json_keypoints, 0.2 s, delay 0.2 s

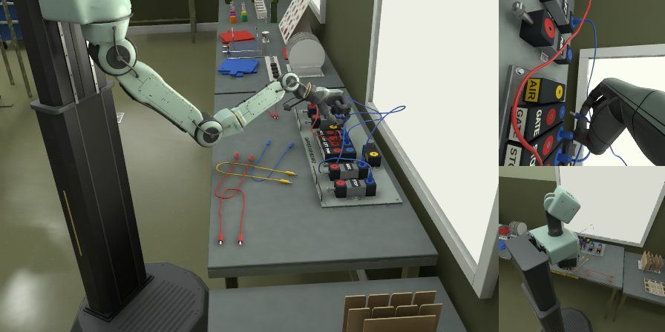R 592 578 97, 74 -17 -65, 28 96 8, 0, tips 23 42 128, 25 66 131, 8 54 76, -13 52 67. Base. Camera 1114 -1026 906, -43 74 -51, 87 49 -4
{"arm": {"points": [502.8, 598.0, 175.3, 588.9, 568.6, 96.4, 594.5, 587.7, 98.0], "thumb": [22.8, 42.4, 128.0], "index": [25.3, 66.0, 130.5], "middle": [7.9, 53.9, 75.6], "ring": [-13.4, 51.7, 67.3]}, "base": [0.0, 0.0, 0.000]}

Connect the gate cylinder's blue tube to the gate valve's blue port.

{"arm": {"points": [503.2, 598.2, 170.5, 588.9, 568.7, 91.2, 594.5, 587.8, 92.7], "thumb": [24.6, 48.4, 125.0], "index": [26.1, 59.9, 127.5], "middle": [8.0, 54.6, 74.9], "ring": [-13.4, 52.5, 66.6]}}
